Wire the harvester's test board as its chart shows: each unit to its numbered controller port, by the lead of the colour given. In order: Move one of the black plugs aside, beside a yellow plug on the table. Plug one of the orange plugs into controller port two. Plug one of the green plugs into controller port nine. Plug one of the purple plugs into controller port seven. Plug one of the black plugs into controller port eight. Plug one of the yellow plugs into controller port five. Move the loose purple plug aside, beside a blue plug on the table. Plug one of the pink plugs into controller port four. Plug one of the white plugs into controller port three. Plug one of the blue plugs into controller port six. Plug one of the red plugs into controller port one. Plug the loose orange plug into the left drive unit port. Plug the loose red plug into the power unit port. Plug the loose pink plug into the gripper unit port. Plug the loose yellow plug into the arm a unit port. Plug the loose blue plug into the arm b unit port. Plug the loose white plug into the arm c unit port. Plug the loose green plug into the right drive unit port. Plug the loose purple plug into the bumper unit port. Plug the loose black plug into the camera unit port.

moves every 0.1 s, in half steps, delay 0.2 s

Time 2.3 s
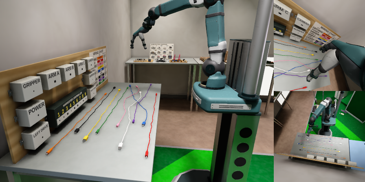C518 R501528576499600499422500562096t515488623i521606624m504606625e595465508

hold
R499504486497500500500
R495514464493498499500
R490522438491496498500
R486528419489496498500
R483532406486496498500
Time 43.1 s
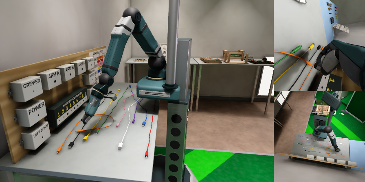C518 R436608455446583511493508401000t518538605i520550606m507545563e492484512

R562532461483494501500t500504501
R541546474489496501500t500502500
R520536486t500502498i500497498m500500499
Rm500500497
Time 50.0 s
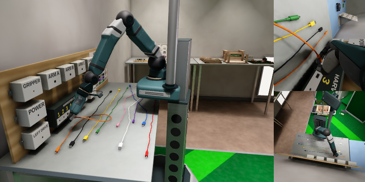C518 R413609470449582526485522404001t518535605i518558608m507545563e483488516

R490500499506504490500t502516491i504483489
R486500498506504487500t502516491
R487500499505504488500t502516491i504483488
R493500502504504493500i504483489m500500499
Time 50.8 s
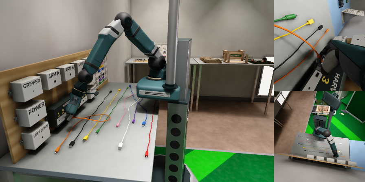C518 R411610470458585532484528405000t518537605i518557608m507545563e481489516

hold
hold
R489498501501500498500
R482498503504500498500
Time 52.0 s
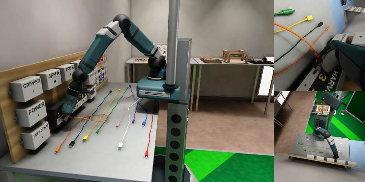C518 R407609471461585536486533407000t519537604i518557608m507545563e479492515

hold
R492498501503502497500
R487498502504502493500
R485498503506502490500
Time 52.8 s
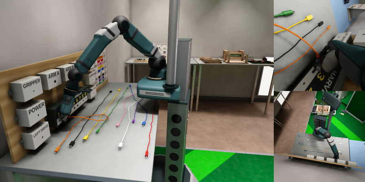C518 R405609471468586540487539409000t519537604i519557608m507545563e477494514

R488496505500502500500
R487498502
R486498498
R487498499
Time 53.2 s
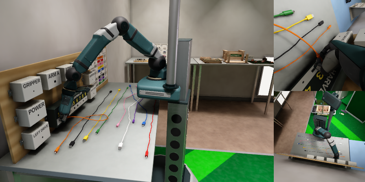C518 R405609471470586542488540409000t519537604i518557608m507545563e476495514

R487498502
R487498502
hold
hold
R494498500500502500500
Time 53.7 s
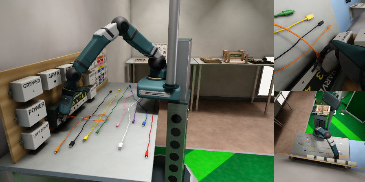C518 R405609471469586542489540409000t519537604i518557608m507545562e476495514

R503498500500500500500
R506498500
R506498500
R503498500500500500500
R503498500
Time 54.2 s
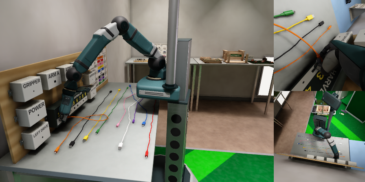C518 R405609471469586542489540409000t518537605i518557608m507545563e476494514

hold
hold
R501498498t501508496i502490495
R500498500t501500500i500499500
Rt500498500i500502500
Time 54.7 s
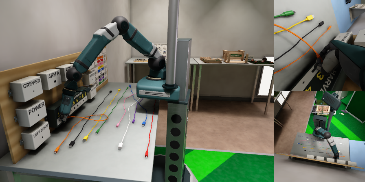C518 R405609471469586541489540409000t518537605i518557609m507545563e477494514

R499498502t500496501i500504499
R503494500t499494501i499507498m500499503
R508484494500498500500t499493502i499507499m500499507
R518470489t499496500i499504499m500498507
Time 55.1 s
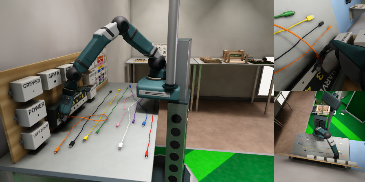C518 R405609471469586542489540409004t518534606i518561609m507545563e477494514

R527460484497500500500t500495501i500504500m500499507
R543456484492510501500t500497500i500502500m500500505
R555458489486522498500
R556468496481530497500m500501502
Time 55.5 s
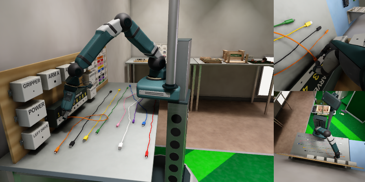C518 R410602468469586540489539408012t517527607i517567608m507543571e480491515

R551480499480532496500
R546486502481532494500
R544490504481532494500
R541492504480530496500
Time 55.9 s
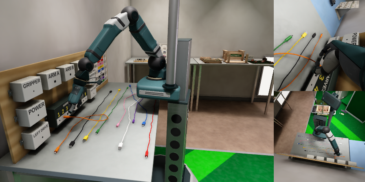C518 R422596467479592533470526408015t517526607i517568608m507544574e489482519

R539496504480530496500
R530502505481530494500
R524508505480532493500
R520512507480532493500
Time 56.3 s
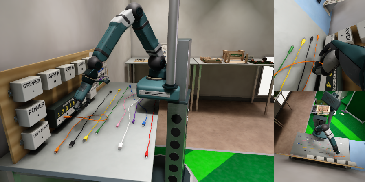C518 R431595468488597523450514415015t517526607i517568608m507544574e495477522

R518514507480530493500
R518516507478530494500
R518516507478528494500
R518516507480528493500
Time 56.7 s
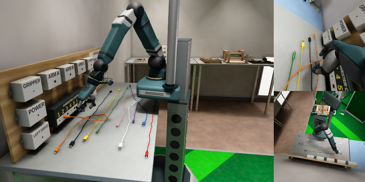C518 R435598469497599510432505427015t517526607i517568608m507544574e497476523

R518516507478528492500
R519518509477528493500
R518518510477528493500
R518516510478528492500
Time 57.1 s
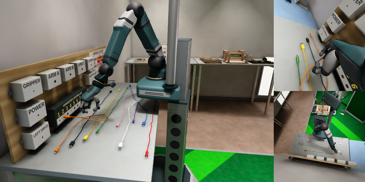C518 R439601470502600493418498443015t517526607i517568608m507544574e497476524

R518516507477528490500
R518516507475528492500
R519518509475526492500
R519518509475526492500
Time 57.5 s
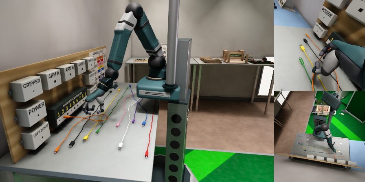C518 R443605471505597475407496463015t517526607i517568608m507544574e496477523

R519520509475524489500
R520526504475524489500
R518532500475522489500
R510542488481514494500
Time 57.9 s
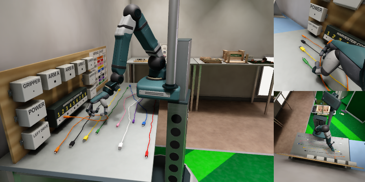C518 R448610472505589454401498484015t517526607i517568608m507544574e492481519

R504548480490504496500
R503534484
hold
hold
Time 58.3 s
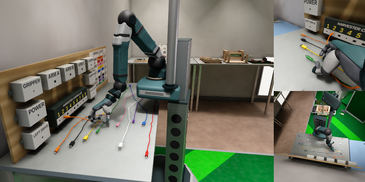C518 R449618468505584446400500490015t517526607i517568608m507544574e486487513

hold
R496508480500498500500
R494516461500494500500
R496524459500494500500
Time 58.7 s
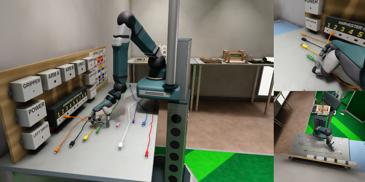C518 R449618467506584446401500490015t517526607i517568608m507544574e485489511

R498526466500494500500
R500524482
R501520496
R500510500
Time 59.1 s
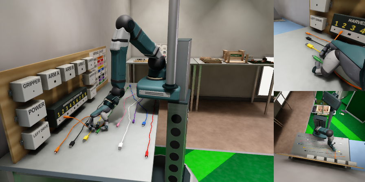C518 R449623460508584446401500486015t517526607i517568608m507544574e484494507

Rm499500501
Rt500505500i500495500
hold
Ri500495500
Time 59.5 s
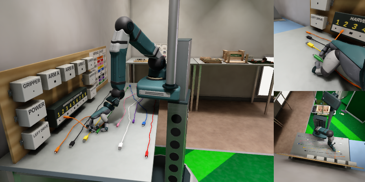C518 R448625460508584446401500485014t518526607i518567608m506543574e483496505

Ri501495500
Ri501495500
Rt499498500i500495500
Rt499496500i500494500
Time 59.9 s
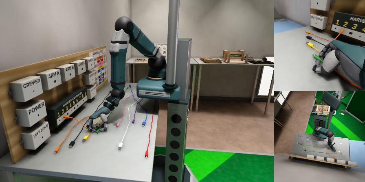C518 R448625460508584446401500486007t518531607i518563608m506543574e483496505

hold
Ri501494500
Ri501494499
Ri501494499
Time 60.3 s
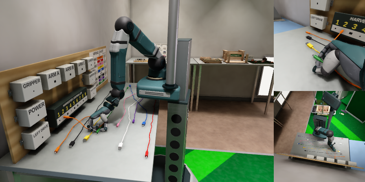C518 R448624460507584446401499486008t517528607i518559609m506543574e483496505

Ri501494499
Ri501495499
Rt500501500i500499499
Rt500504499i500498498m501500498
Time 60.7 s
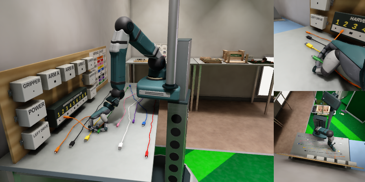C518 R448625460508584446401500486005t517528606i519553608m506544575e483496505

Rt500506498i500496497m501500497
Rt500506498i501494497
Rm500500497
Rt500504499i501493497m500500497
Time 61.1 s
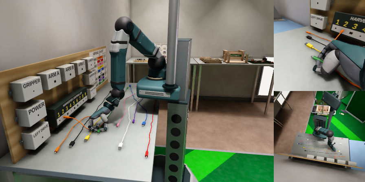C518 R448625460508584446401500485002t518531606i519553608m506544573e483496505

Rt500504498i501492496m500500497
Rt500504498m500500497
hold
Rt500505497i502491495m500500497
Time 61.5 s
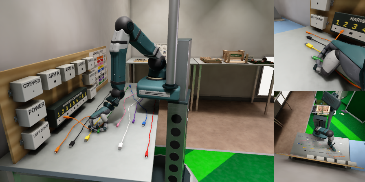C518 R448624460508584446401500485001t518533606i519554609m506545570e483495505

hold
hold
Rm500500497
hold
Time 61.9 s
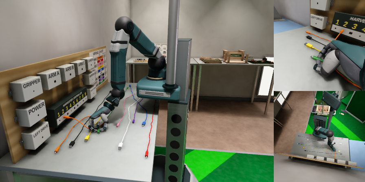C518 R448625460508584446401500486001t518533607i520554609m506545567e483495505

R501500498
R504494498i501490494m500500497
R510486495500498500500
R515480495499496502500t500503498i500491495
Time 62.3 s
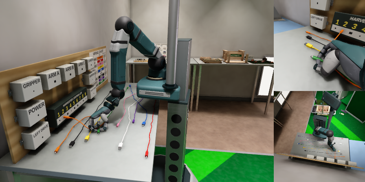C518 R449624460508584446401500486001t518533607i521554610m506545564e483495506

R522478493499494502500t501502499i498493496m500500501
R528480490500494500500m500500502
R522486490500494500500t501502498m500499503
R512494495m500499503
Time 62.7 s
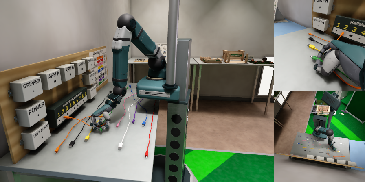C518 R452620459509584446402499482001t518533607i520554610m506545563e486492506

hold
hold
hold
hold
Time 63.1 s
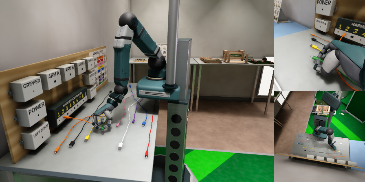C518 R454619458510584446402499481001t518533607i520554610m506544566e488491506

B494500496
B480500486
B465501475
R504498501 B455501468
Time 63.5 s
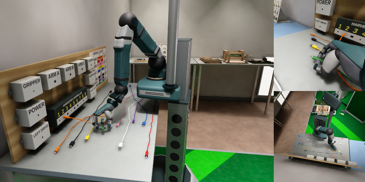C518 R455619458510584446402500481001t518533607i520554610m506544566e489491506

B454501468
B462501473
B477501483
R497502500
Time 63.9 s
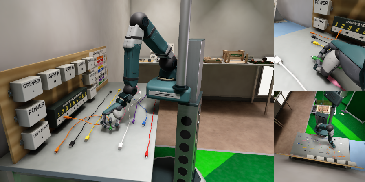C518 R465619460505584446400499490001t518533607i520554610m506544566e501490505

hold
hold
hold
R498474509500502500500
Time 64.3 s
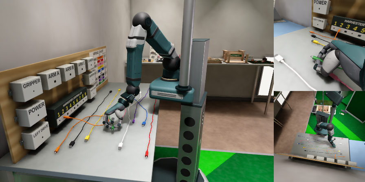C518 R467619460504584446400499492001t518533607i520554610m506544566e506491504

R492450522498506499500
R487438539495516493500
R485442551493524486500
R481456555490530484500t500502498i501492495
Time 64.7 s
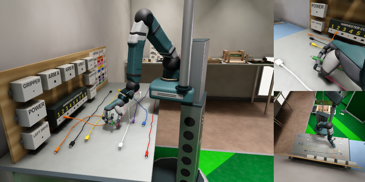C518 R466612463502583445400500496001t518533607i520554610m506544566e509486508

R481472555490532484500
R481484552490532484500t500503498i501491495m500501499
R480490551489532485500t500504497i500491494m500501498
R478496553489532485500t500503498i500491495
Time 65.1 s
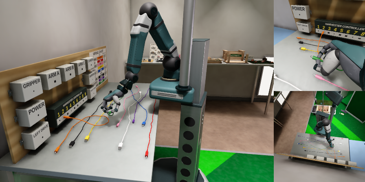C518 R462604474499579439402513517001t518533607i520554610m506544566e515478519

R478498553490532484500t500502499i500493496
R478500553489534485500t500502498m500500501
R480500551489534485500
R480500551489534485500m500499502
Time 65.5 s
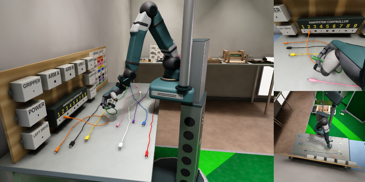C518 R458603484493574433411526538001t518533607i519554610m506545565e515476524

R481498552488534487500
R483500554489534488500
R483500554489534488500
R483500554489534488500
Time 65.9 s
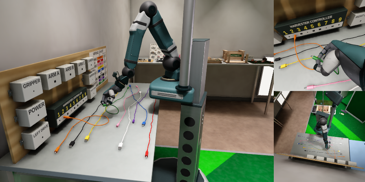C518 R454602495483568429427539556001t518533607i519554610m506544566e515475528

R484500552489534488500
R484500552489534488500
R485500554488534490500
R485500554488534490500i502492495
